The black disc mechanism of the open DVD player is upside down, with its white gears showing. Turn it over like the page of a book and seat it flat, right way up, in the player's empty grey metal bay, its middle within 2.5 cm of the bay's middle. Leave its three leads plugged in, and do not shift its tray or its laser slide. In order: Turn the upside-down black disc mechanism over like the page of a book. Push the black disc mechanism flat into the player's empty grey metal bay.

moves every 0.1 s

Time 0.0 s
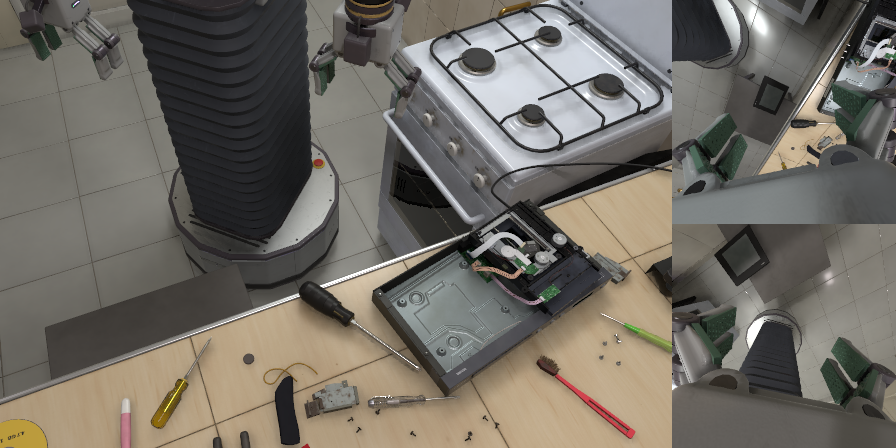C554 R395653444501600500408500539112e321621508 L511643414500600499592500461112e568613494

R499499502 L500499503
L502499503
L504499502499499499500e500495502
L507498502499498499500e501493505
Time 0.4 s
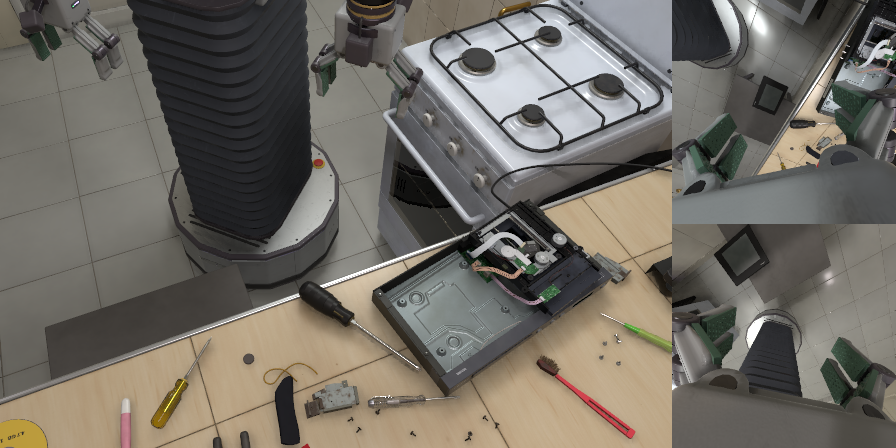C554 R395653444501600500408500539112e321621508 L512643414500600499593499462112e568613494

L509498502498497499500e501492506
L509499502498497499500e501493506
L510499502498497499500e501490508
L515499502498496499500e501485512
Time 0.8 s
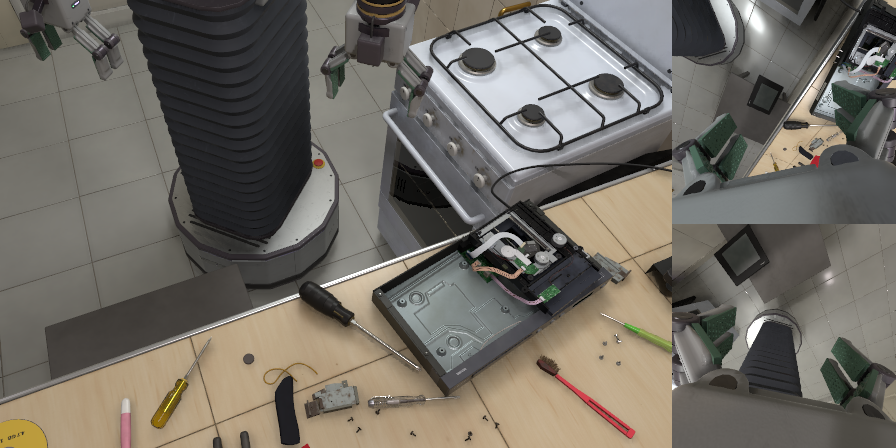C554 R395653444501600500408500539112e321621508 L517643414501600497594498466112e569610498

L523499502497493498500e502482517
L532501501495490497500
L541505500493488496500
L547508500491486496500
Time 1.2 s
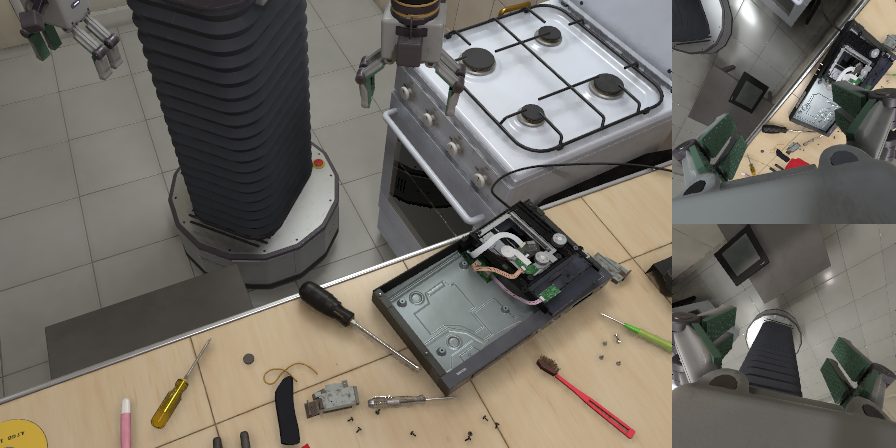C554 R395653444501600500408500539112e321621508 L531645413506599490598492481112e570601508

L553513499490482496500
L558519498488480495500
L559526498486479496500
L556530498485479497500
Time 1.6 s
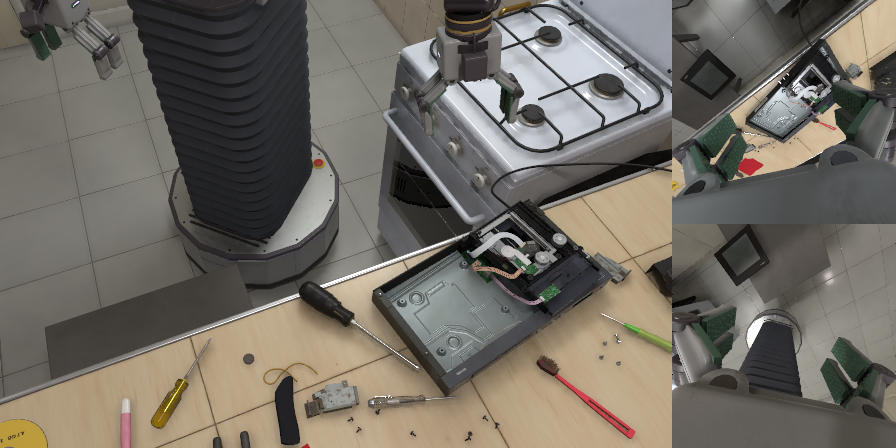C554 R395653444501600500408500539112e321621508 L556655412516596476598486513112e570595522

L552535499485480497500
L545538499486481498500
L539540499486483499500
L534540499487485499500
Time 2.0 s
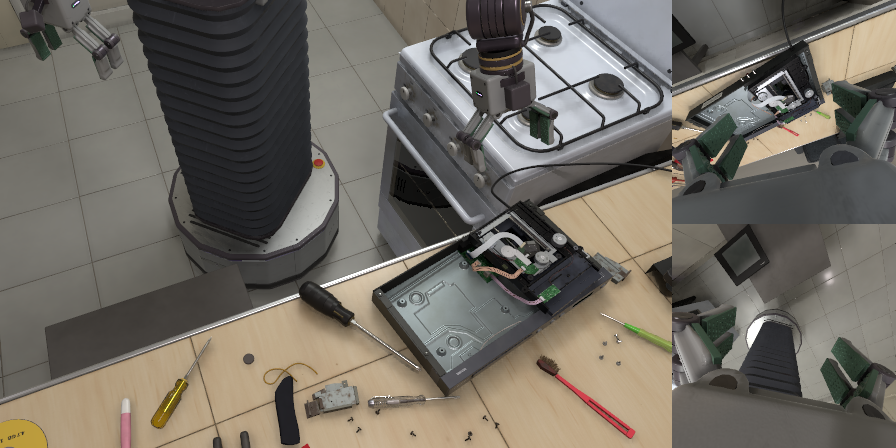C554 R395653444501600500408500539112e321621508 L575672411526589463591490540112e570593529

L528538499488487500500
L523537500489488500500
L518533500490489500500
L514528500491492500500
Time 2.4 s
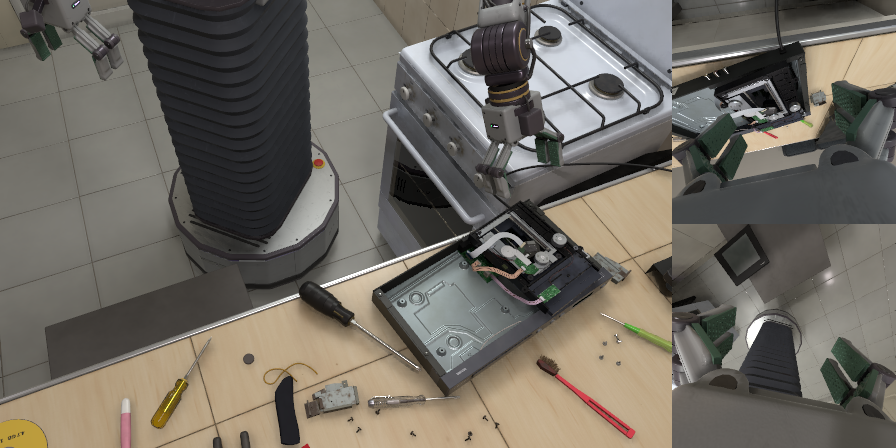C554 R395653444501600500408500539112e321621508 L585687410532583455583498556112e571595527

L507517500494495500500
hold
L499498501
hold
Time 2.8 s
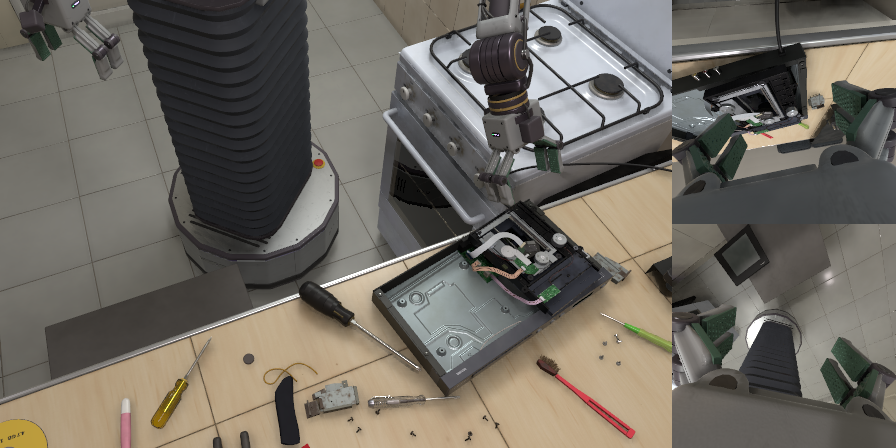C554 R395653444501600500408500539112e321621508 L586690410534582453581500559112e571596526

L501499498500500500460
L508505485500500500460
L516512473500500500460
L514516474500500500460
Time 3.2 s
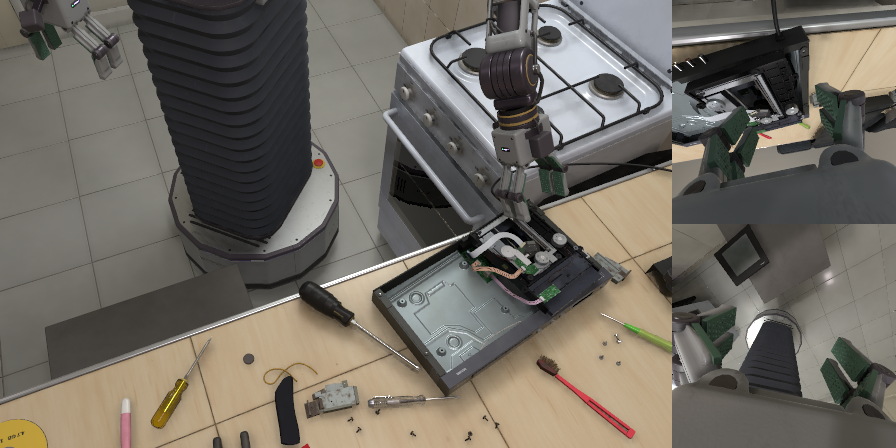C554 R395653444501600500408500539112e321621508 L591694402533582454581500559074e572600521

L509515483499500500475
R499498502 L504512492
L501509498
L499507501
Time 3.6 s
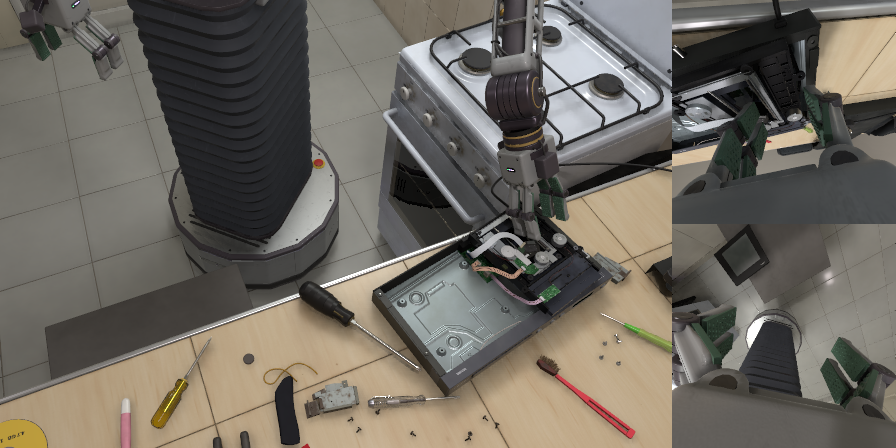C554 R395653444501600500408500539112e321621508 L593700399533582453581501559059e573605516

L499505501
R500499501 L500503501
hold
hold
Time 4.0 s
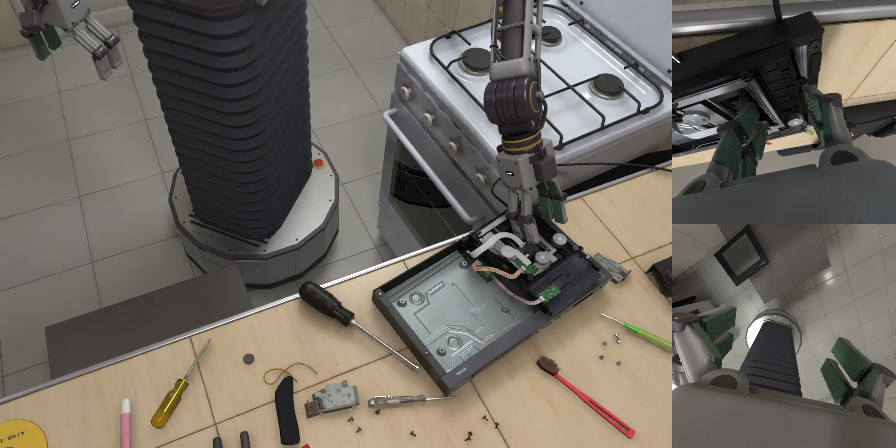C554 R395653443501600500408500539112e321621508 L593702398534582453581501559059e573606515

L499497502500500500460
L499497502500500500460
L499497501500500500460
L499498501500500500460
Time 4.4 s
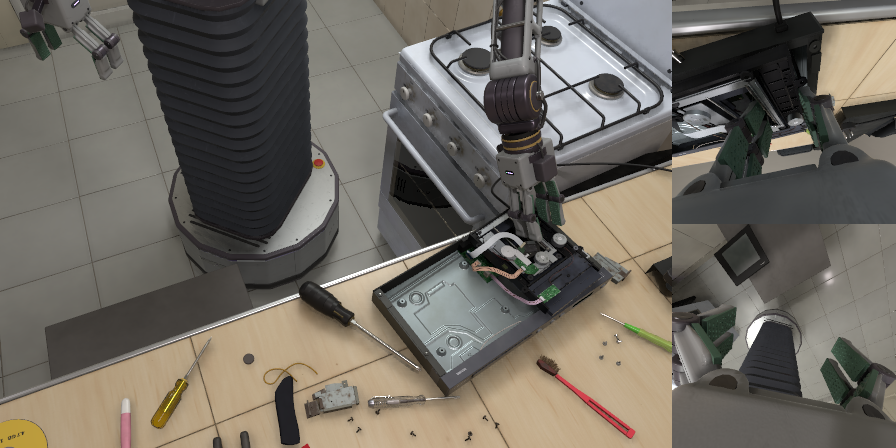C554 R395653444501600500408500539112e321621508 L593701399534582453581501559046e573606515

L499498501500500500490
L499498501500500500490
L499498501500500500490
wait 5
L499498502
L499497503
L499496503
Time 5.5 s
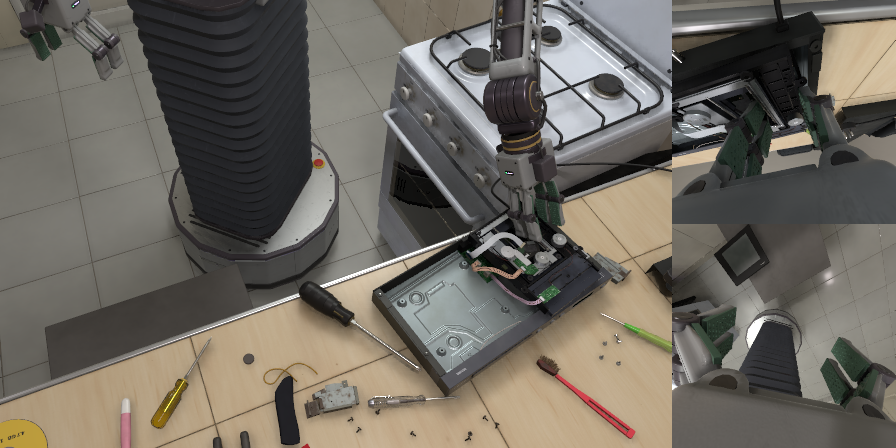C554 R395653444501600500408500539112e321621508 L593701399534582453581501559046e573606515

hold
hold
hold
L499496503
L498494505500500500500
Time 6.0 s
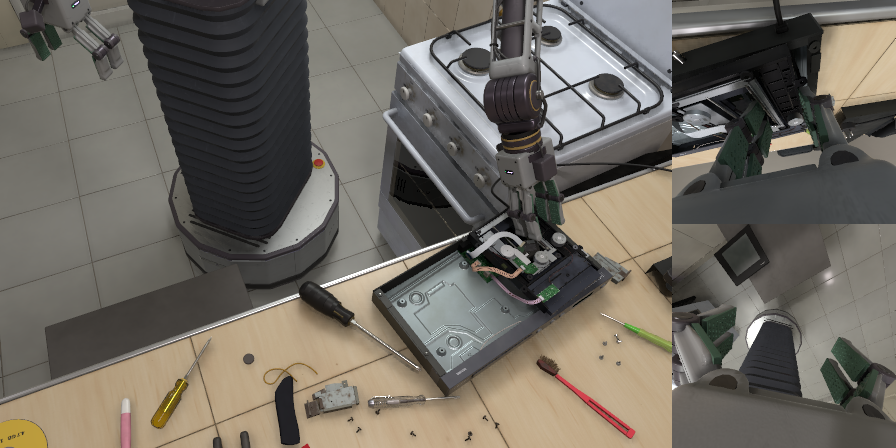C554 R395653444501600500408500539112e321621508 L592701399533582454581500559046e573605515

L495495509501501501500
L494497513502502502500
L494499513503503502500
L495500511503503503500
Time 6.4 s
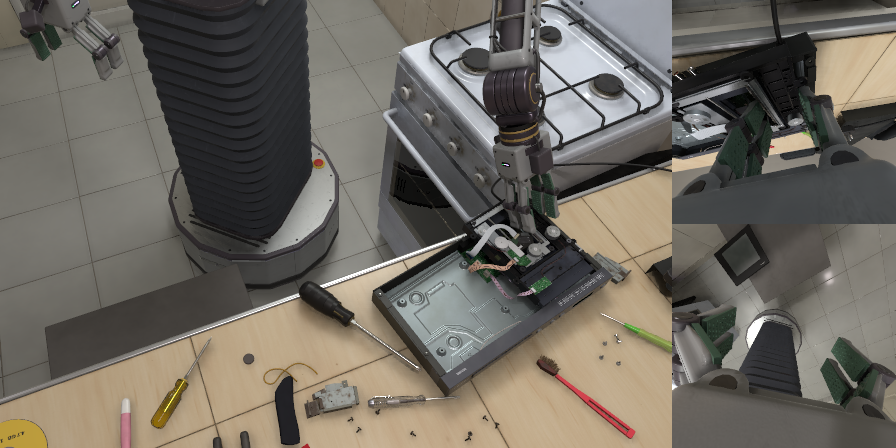C554 R395653444501600500408500539112e321621508 L590701403531584455582500557046e572603517

L497500507503502502500
L499501504502501501515
L499500501500500501512
hold
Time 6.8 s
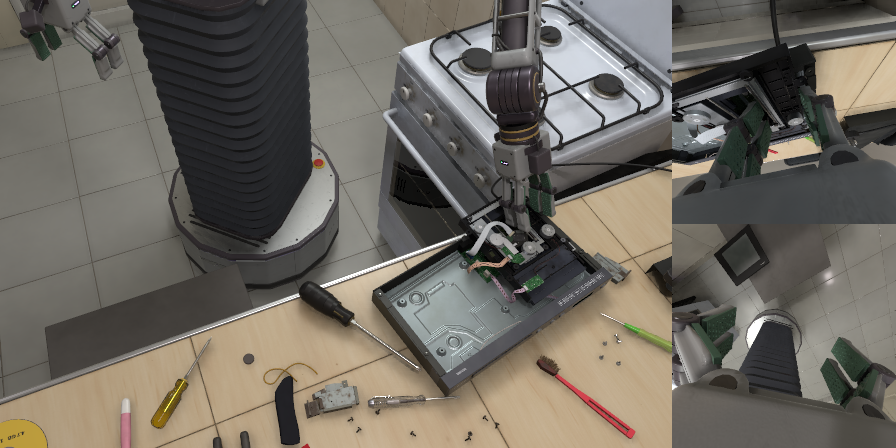C554 R395653444501600500408500539112e321621508 L590702404528586458584500555054e572603517

L499497502500500500500
hold
hold
hold
L500495502
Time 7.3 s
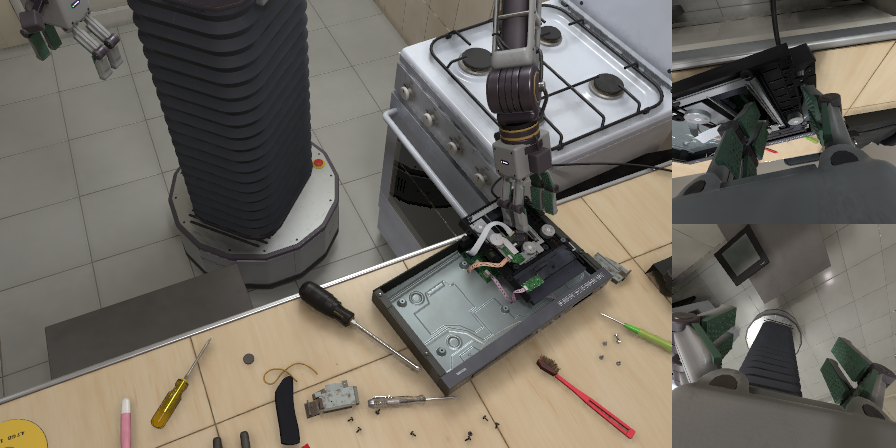C554 R395653444501600500408500539112e321621508 L590702404528586458584500555058e572603518

L499490503
L498486504
L497485505500501499488
L494486508500504493500
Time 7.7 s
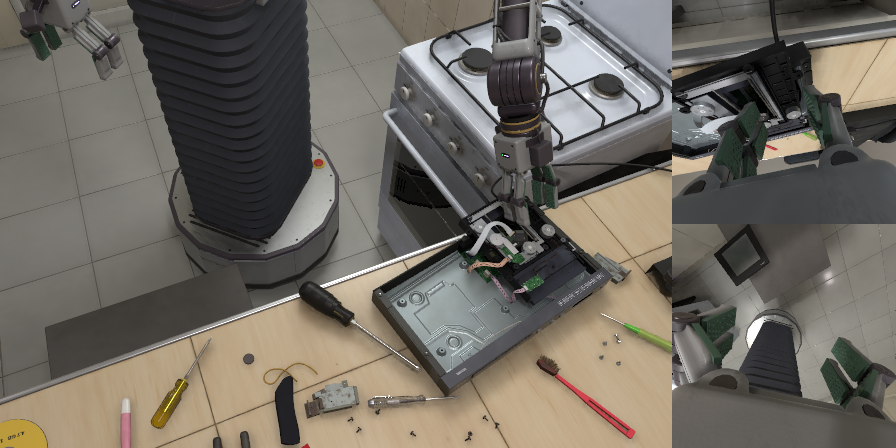C554 R395653444501600500408500539112e321621508 L589698405528586458584500555058e572601520

L490488512500507486500
L486489515501509482500
L485489517501510480500
L483491517501511477500
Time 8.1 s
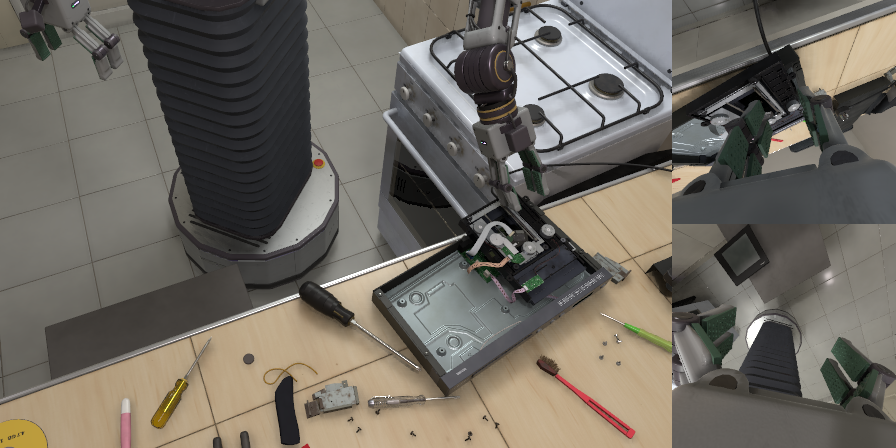C554 R395653444501600501408500539112e321621508 L584693411542578454587479544046e570595523

L481493518501512475500
L480495517501513474500
L479497517501514472500
L479500515501515471500
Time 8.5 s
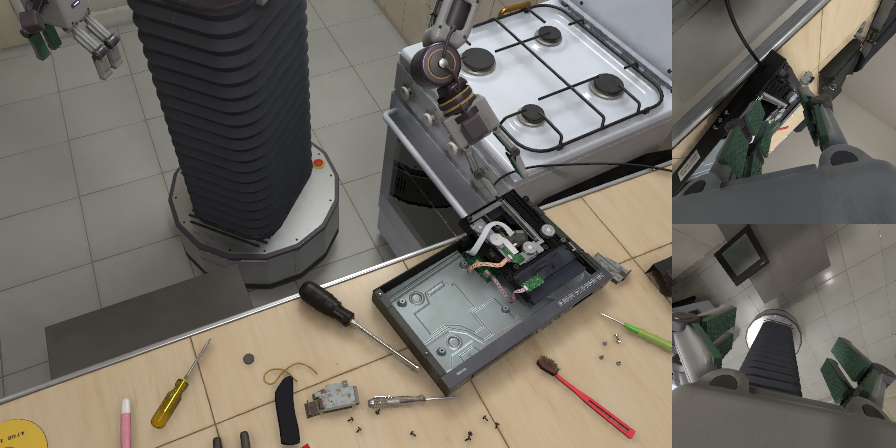C554 R395653444501600500408500539112e321621508 L576692418559560446579446527046e569593522

L479503514501515470500
L481507511501515470500
L484511508501515470500
L489514505502514471500
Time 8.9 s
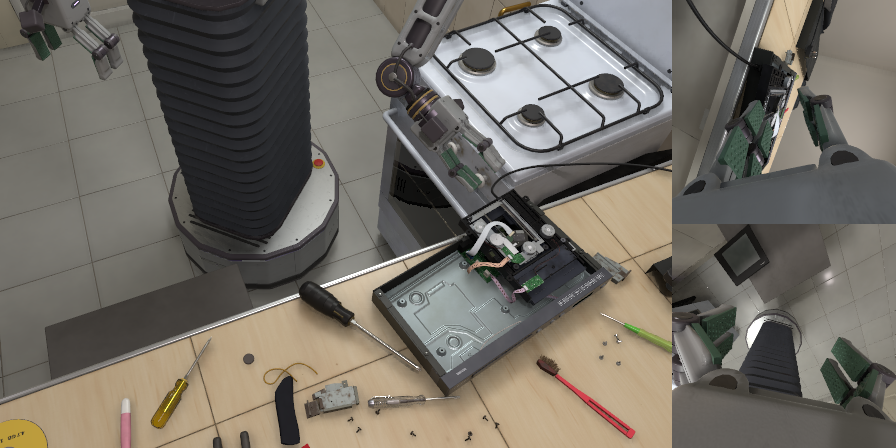C554 R395653444501600500408500539112e321621508 L568695422566533433554416511046e569598512

L492516503502513472500
L496517501501513474500
L499518499501512476500
L502517496501511479500
